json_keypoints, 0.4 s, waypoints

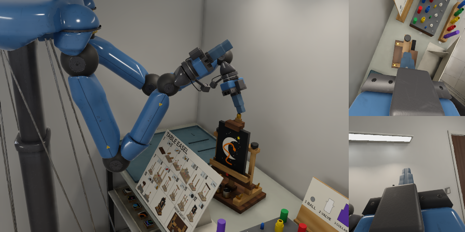R 529 -278 700, 80 -12 59, -14 -99 0, 0. L 684 -98 399, 25 -44 -86, -87 -49 -1, 0. Base. Camera 107 -1341 943, 22 89 -40, 97 -22 3
{"right": {"points": [433.2, -264.2, 630.2, 530.9, -268.3, 700.4, 528.1, -288.1, 700.4]}, "left": {"points": [653.3, -45.9, 503.0, 674.8, -103.1, 399.3, 692.2, -93.2, 399.4]}, "base": [0.0, 0.0, 0.000]}

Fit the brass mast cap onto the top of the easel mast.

{"right": {"points": [433.7, -264.4, 630.0, 531.7, -268.2, 700.0, 528.8, -288.4, 699.9]}, "left": {"points": [653.7, -46.0, 493.0, 674.4, -103.0, 388.9, 692.3, -93.0, 388.9]}, "base": [-0.1, -0.2, 0.000]}
